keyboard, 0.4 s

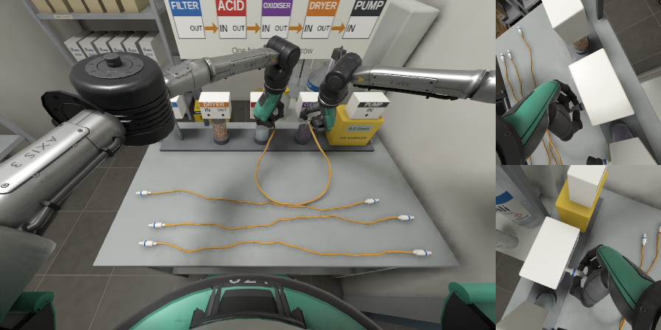R 197 385 470, -52 78 36, 83 56 -2, 3, tips 19 34 106, 18 58 108, 7 45 63, -10 44 56, -22 42 51. L 92 379 468, 53 84 16, 82 -55 14, 0, tips 12 -38 105, 18 -61 107, 6 -45 62, -10 -43 56, -22 -42 51. Base. Head 0 49. Camera 535, 0 80 60, 100 0 0

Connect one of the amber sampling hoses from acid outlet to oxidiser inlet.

R> x3 L> s10
